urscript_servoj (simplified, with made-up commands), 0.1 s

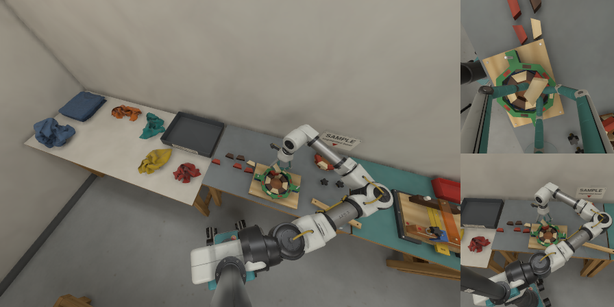R joints 90 83 -85 113 -89 94 -72, 398 -380 164, 1 0 -100, 21 -98 0, 26, tips 0 -26 199, 11 12 197, -11 12 197. Torso joints 408. Base. Camera 51 -24 1047, 49 -9 -87, -19 -98 -1
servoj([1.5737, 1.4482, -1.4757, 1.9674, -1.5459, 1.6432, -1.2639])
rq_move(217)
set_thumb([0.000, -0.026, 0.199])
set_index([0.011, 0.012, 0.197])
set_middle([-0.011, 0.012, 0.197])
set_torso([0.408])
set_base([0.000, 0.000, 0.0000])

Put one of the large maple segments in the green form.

servoj([1.5162, 1.5703, -1.4919, 1.9630, -1.5766, 1.5790, -1.7839])
rq_move(239)
set_thumb([0.000, -0.011, 0.195])
set_index([0.005, 0.003, 0.194])
set_middle([-0.004, 0.003, 0.194])
set_base([0.000, 0.000, -0.0001])
